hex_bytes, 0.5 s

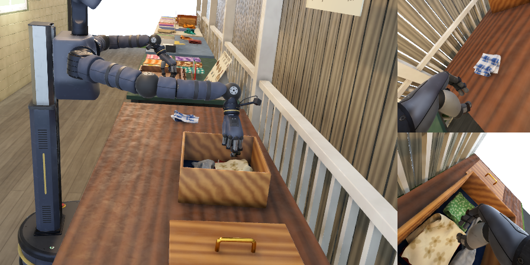R 176 571 1440, -3 98 19, 15 19 -97, 16, tips 15 31 124, 24 63 125, 6 63 126, -10 40 66, -21 39 60. L -140 501 2340, -1 100 0, -91 -1 41, 21, tips 16 -29 124, 23 -65 125, 7 -65 125, -10 -40 66, -21 -39 60. Base. Camera 686, 3 33 94, 100 -8 0

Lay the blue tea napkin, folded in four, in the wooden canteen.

7B46FC6F776D7BD6B0D3C800800800800800800800800800800800800800800800800800800800800800C7B800800800800800800800800800800800800800800800800800800
